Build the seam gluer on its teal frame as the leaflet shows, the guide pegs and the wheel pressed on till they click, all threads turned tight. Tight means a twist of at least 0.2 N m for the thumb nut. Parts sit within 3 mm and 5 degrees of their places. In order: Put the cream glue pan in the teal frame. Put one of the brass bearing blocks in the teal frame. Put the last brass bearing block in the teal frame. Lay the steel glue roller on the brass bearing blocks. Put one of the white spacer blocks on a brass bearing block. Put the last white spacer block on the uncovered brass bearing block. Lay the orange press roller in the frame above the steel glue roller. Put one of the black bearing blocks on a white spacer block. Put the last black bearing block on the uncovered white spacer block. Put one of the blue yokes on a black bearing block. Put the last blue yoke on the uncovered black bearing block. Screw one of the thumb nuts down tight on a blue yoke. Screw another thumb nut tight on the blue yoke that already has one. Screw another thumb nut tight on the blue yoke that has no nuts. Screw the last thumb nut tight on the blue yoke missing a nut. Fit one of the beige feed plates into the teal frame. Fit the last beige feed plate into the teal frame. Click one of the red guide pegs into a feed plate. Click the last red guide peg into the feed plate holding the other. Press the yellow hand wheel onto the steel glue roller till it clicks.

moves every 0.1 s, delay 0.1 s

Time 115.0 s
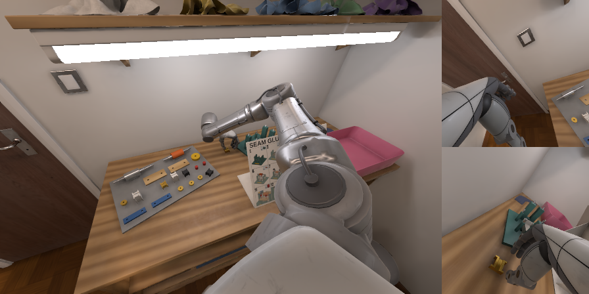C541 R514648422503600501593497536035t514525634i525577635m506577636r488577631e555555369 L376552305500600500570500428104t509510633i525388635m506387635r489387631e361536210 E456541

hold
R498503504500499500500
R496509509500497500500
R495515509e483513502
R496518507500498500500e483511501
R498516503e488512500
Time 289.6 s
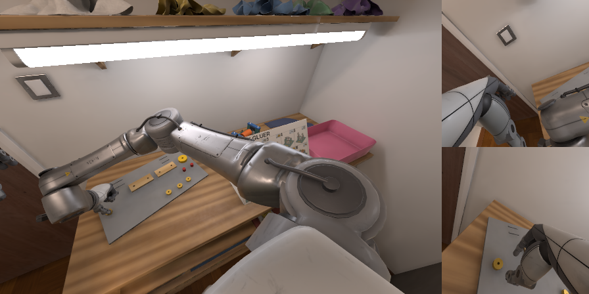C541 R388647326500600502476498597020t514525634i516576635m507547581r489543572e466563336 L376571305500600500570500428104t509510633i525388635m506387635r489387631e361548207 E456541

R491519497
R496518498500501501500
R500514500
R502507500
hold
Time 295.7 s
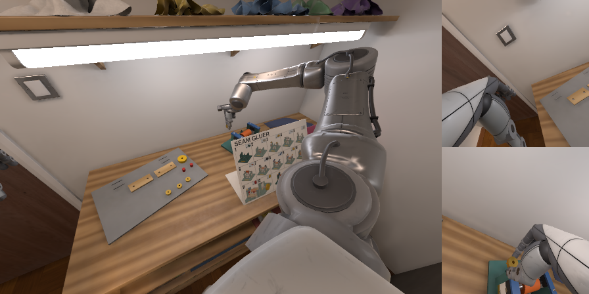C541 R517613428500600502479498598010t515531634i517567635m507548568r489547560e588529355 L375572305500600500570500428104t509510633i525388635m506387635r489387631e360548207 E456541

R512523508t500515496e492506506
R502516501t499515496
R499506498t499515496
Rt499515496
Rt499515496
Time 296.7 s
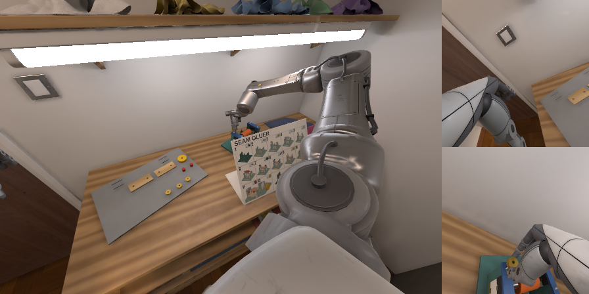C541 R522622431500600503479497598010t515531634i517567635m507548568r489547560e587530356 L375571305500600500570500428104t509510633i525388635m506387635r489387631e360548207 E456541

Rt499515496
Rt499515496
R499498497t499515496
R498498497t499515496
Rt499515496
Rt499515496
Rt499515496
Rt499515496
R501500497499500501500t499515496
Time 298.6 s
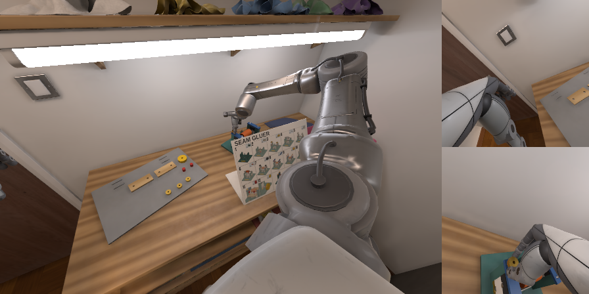C541 R522624431497600501499499600009t516532634i517567635m507548568r489547560e584531358 L375571305500600500570500428104t509510633i525388635m506387635r489387631e360548207 E456541

R501499496500519499500t498513496
R501499496500519499500t498513496
R501499498500520499500t498512497
R500499498500528500500t498512497
R500499497500537500500t498512497
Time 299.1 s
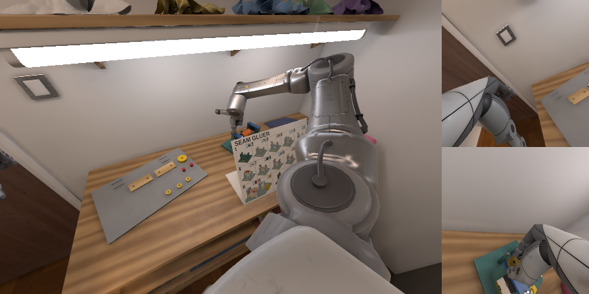C541 R522624430499600502534499594009t516533634i517568635m507548568r489547560e577533361 L375571305500600500570500428104t509510633i525388635m506387635r489387631e360548207 E456541

R500500497500543499500t498513496
R500500497500543499500t498512496
R500499496500530499500t498513496
R500499496499513499500t498513496
Rt497512497
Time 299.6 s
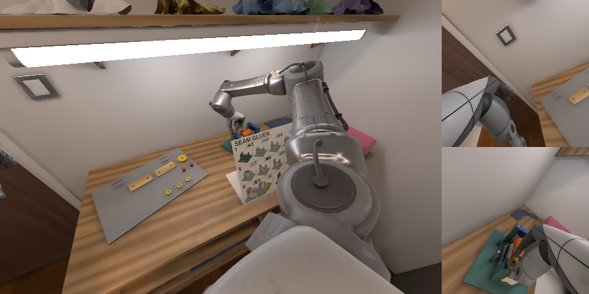C541 R523624430500600503583499555009t516533634i517568635m507548568r489547560e565537366 L375571305500600500570500428104t509510633i525388635m506387635r489387631e360548207 E456541

Rt497512497
R500498498500500500500t497512497
Rt497513497
Rt497513496
Rt497513496
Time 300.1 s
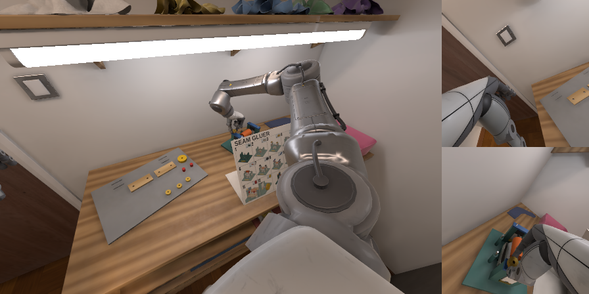C541 R522624430500600502584499554009t516533634i517567635m507548568r489547560e564538366 L375571305500600500570500428104t509510633i525388635m506387635r489387631e360548207 E456541

R500498498500500500500t497513496
Rt497513496
Rt497513496
Rt497513496
Rt497513496
R500499498t498507498i501492498
R500500497t500501500i500499500
R499500497499499500500t500499500i500501500
hold
R501500495498499500500t500499500i500500499
R506500488t500498500i500500499
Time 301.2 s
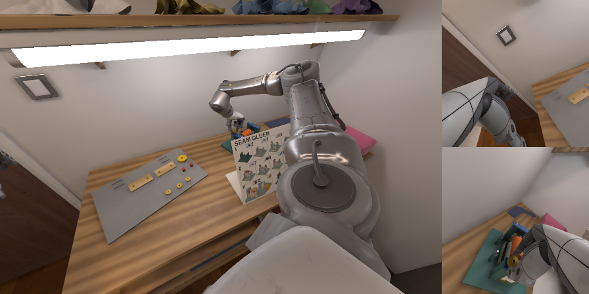C541 R522625430500600501584499555012t515531634i516570635m507548568r489547560e564538367 L375571305500600500570500428104t509510633i525388635m506387635r489387631e360548207 E456541

R511500487t499497500i500502500
R516499495
R513498506m500499505r500498505
R500499514t500499500i500501500m500499506
R488499518i500501500m500500506r500499506
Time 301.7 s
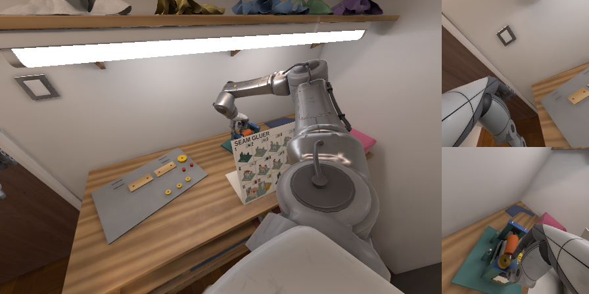C541 R528625428500600500584500555015t515529634i516572635m507548569r489547561e568537366 L375571305500600500570500428104t509510633i525388635m506387635r489387631e360548207 E456541

R485499521m500500504r500499505
R482498515t501508499m499501503
R476499498t502510499m499500502
R478498483t501505499m500500502r500499501
R494497476t500501500m500500502r500499502
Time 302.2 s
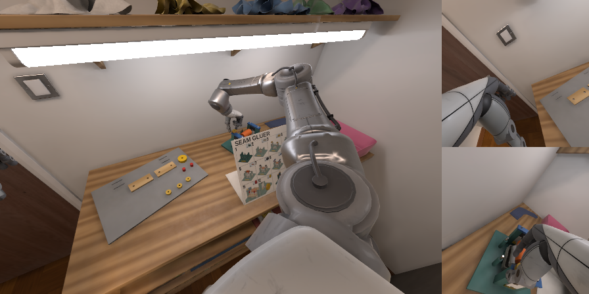C541 R518625433500600500584500555016t515529634i516574635m507548576r489544569e559540368 L375571305500600500570500428104t509510633i525388635m506387635r489387631e360548207 E456541

R509497476t500498500m500500502
R514499475m500500503
R517498481i499490499
R524498499i500488498
R522499515i500495499
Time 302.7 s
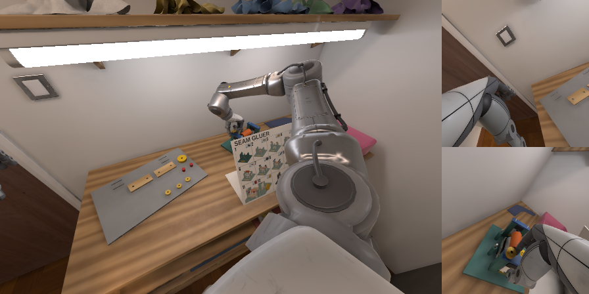C541 R523625424500600501583500555017t515528634i516574635m507547579r489543571e568537366 L375571305500600500570500428104t509510633i525388635m506387635r489387631e360548207 E456541

R506500521i499500500r500500501
R491499521i500502501
R486498521
R483499514t501508499
R476499497t502510499
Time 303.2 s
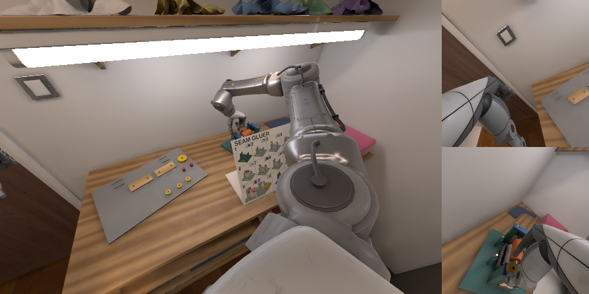C541 R523625435500600499583500555023t514522635i516574636m507547580r489543571e561540368 L375571305500600500570500429104t509510633i525388635m506387635r489387631e360548207 E456541

R478498482t501505500
R494498477t500501501
R509498477t500499501
R515499475
R518499480i499491498
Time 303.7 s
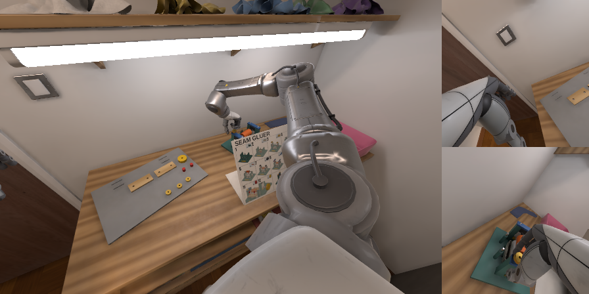C541 R520625427500600501583499555021t515528635i517583637m507547580r489543571e565538366 L376571305500600500570500428104t509510633i525388635m506387635r489387631e360548206 E456541

R524498498i499488498
R522499514t500499499i500495499
R506500521i499500500e490502503
R492500521
R485498521
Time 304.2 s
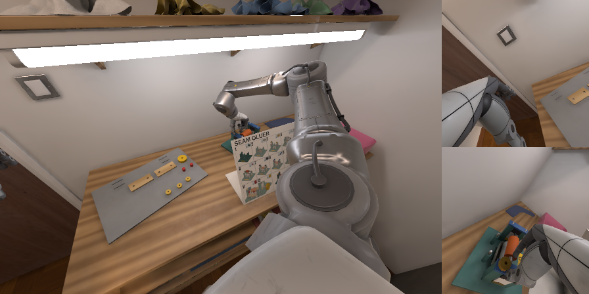C541 R527625430500600500584500555017t515526634i516572635m507547580r489543571e567538366 L375571305500600500570500429104t509510633i525388635m506387635r489387631e360548207 E456541

R483498514t501508499i500501500
R477498497t501510499
R479498482t500504500
R494498477t500500501
R508498477t500499500
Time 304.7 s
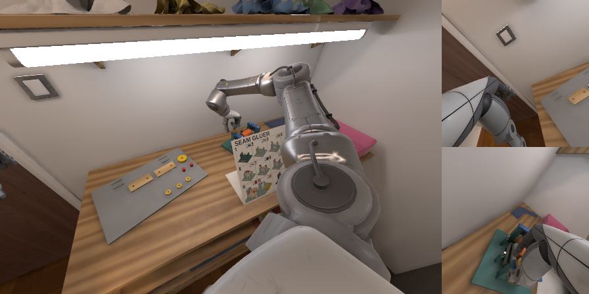C541 R517625431500600500583500555016t515529634i516574635m507547580r489543571e560539368 L375571305500600500570500428104t509510633i525388635m506387635r489387631e360548207 E456541

R515499474t500499500i499497500
R518499480i499490499
R524498499i500488499
R521499515i500495499
R506500521i499500500
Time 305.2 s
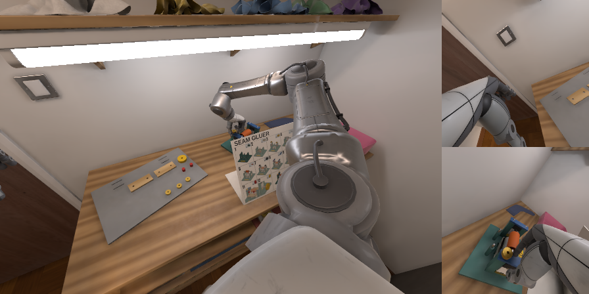C541 R526625427500600501584500555016t515528634i516572635m507547580r489543571e568537366 L375571305500600500570500429104t509510633i525388635m506387635r489387631e360548207 E456541

R492500521i500502500
R486498521
R483499514t501508499
R477499497t502510499
R479498482t501504499
